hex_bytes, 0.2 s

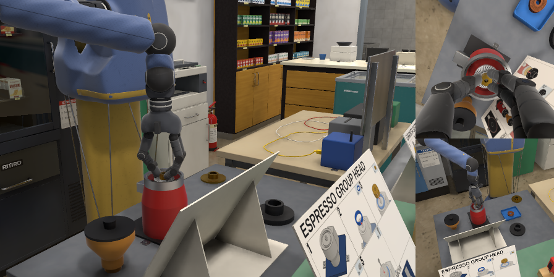R -127 403 1069, 0 100 0, 99 0 -14, 10, tips 0 -17 175, 15 14 176, -15 17 177. Base. Camera 588, 0 28 96, 100 0 0

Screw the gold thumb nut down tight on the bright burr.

803803802801805C00FFF800800800800800800800800800800800800
